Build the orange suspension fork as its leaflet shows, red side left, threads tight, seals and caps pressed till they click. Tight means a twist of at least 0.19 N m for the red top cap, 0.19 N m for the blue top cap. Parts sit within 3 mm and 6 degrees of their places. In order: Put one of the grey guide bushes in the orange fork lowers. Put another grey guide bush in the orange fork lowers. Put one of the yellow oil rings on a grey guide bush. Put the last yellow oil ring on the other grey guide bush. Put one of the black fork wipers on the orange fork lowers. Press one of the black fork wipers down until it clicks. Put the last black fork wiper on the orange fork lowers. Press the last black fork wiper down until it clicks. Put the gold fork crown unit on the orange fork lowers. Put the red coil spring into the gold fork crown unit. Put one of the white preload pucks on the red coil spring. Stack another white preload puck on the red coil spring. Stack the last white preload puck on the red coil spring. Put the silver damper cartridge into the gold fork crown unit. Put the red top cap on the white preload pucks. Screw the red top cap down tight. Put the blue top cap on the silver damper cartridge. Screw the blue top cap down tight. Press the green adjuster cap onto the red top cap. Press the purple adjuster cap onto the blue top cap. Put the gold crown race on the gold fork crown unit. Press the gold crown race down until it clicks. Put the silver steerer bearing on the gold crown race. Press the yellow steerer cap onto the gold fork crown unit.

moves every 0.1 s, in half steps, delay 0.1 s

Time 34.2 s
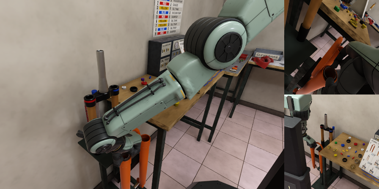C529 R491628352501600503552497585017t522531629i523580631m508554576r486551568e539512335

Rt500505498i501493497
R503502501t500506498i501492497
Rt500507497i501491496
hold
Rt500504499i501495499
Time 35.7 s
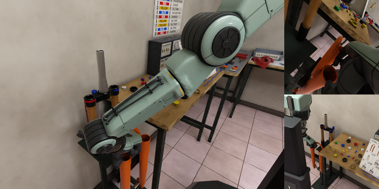C529 R491628352501600502553497585030t522522629i522590630m508552583r487549574e540513336

Rr500500504
R498496501t500502500e508510502
R498492501i500499500e523526506
R498486501m500500501r500500501e537538510
R500476500500500500500e544542510
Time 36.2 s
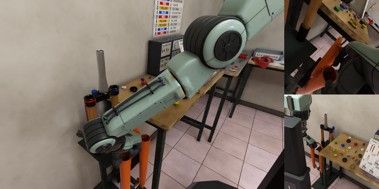C529 R491627352501600502553497585026t522525629i522588630m508552589r487548579e545518337

R500472500e539534509
R500482500e521518505
Re505506502
hold
hold
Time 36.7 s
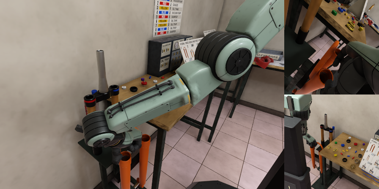C529 R491622352501600502552497585026t522525629i522587630m508552590r487548580e550523338

hold
hold
hold
R504480503
R507458508
R518456520
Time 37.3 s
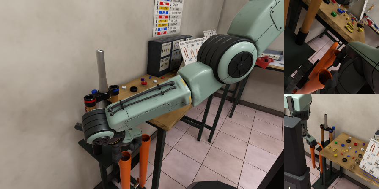C529 R491618352501600502552497585026t522525629i522587630m508552590r487548580e555526340

R528462535
R534464550500496496500
R539464568498490492500
R539464581495488491500
R538466591494486489500
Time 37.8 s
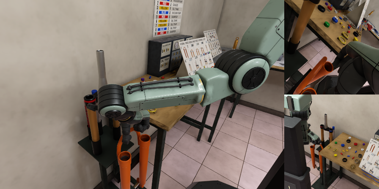C529 R501607368505600500547498588026t522525629i522587630m508552590r487548580e571536348

R535468595495484487500
R532472594497482486500
R531474595497482486500
R529476596498484488500
R530478598498484488500
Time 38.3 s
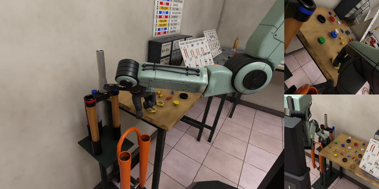C529 R510599393518598496532498595026t522525629i522587630m508552590r487548580e580539355

R533480598500484487500
R533482598500484487500
R533484598500484487500
R533486598500482487500
R536488596500482487500
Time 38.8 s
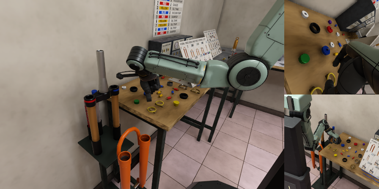C529 R520594420531595497516498599026t522525629i522587630m508552590r487548580e582539362

R541492596502484487500
R543494597502484487500
R544498594502484487500
R546500593502486487500
R551502591503486489500
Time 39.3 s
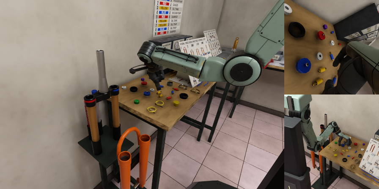C529 R531593444541591501503498600026t522525629i522587630m508552590r487548580e584539367

R555504589501486490500
R556508588501488490500
R558510587502488492500
R556510583503490494500
R552510579
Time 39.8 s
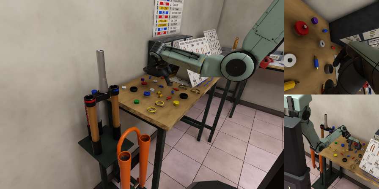C529 R548594471549587506491498600026t522525629i522587630m508552590r487548580e587538376

R538508561
R519504531
hold
hold
hold
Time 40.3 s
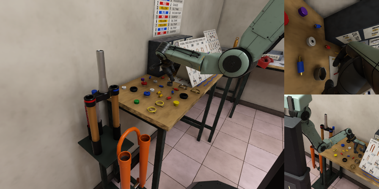C529 R553595479549587507490497599026t522525629i522587630m508552590r487548580e587537379

R500514500
R501530502
R501534502
R503530501
R502518499
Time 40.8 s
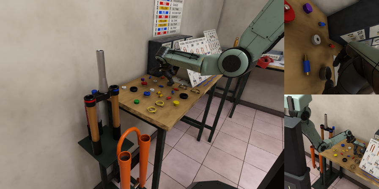C529 R553602479550587507490497599026t522525629i522587630m508552590r487548580e587537380

hold
R500500500
hold
Rt500502500i500498500
Rt501505500i501495500
hold
Rt500504500i500495500
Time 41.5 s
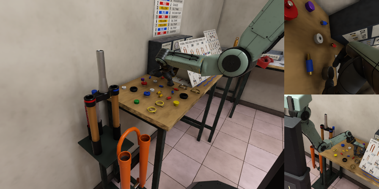C529 R554603479549587508490497599020t522529629i523583630m508552590r487548580e587537380

Ri500495500
Rt500502500i501495500
Rt500498499i500499499
Rt501502498i501496498m500500498r500500498
Rt501506497i501493497m500499496r500500496
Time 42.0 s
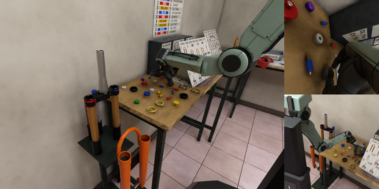C529 R554603479549587508490497599018t522529629i523580630m508552589r487548579e587537380

Rt501508497i501493497
Rt500509497i501490496m500500496r500500496
R500496500i502490496m500500496r500500497
R500492500m500500496r500500497
R500484500m500500496r500501497
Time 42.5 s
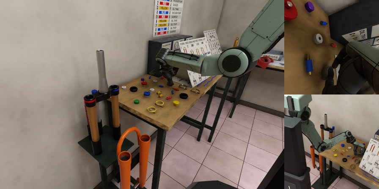C529 R554602479549587508490497599017t523530629i523580631m508552583r487548574e587537380

R500478500
R500482500m500500496r500501497
hold
Rm500501497r500501497
hold
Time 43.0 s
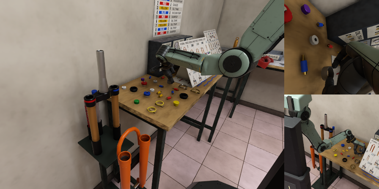C529 R554599479549587508490497599017t523530629i523581631m508552577r487550569e587537379

R495496498501498497500
R475480488503490480500m500502499r500502499
R454466473505480463500
R438470445506478460500
R436484419506482465500
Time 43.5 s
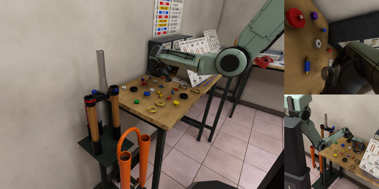C529 R547593475563576516479497598018t523530629i523581631m508554576r486552567e583536379

R444492405508486473500
R455498399508490482500
R465502396509494488500
R468504394511494494500
R474504393511496499500
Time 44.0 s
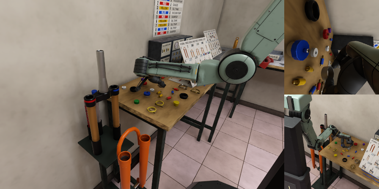C529 R533591446574560531467492594018t523530629i523581631m508554576r486552567e580538365

R480502391510496501500
R484500390510496506500
R487498391512496509500
R491496391510498515500
R491492391508496519500
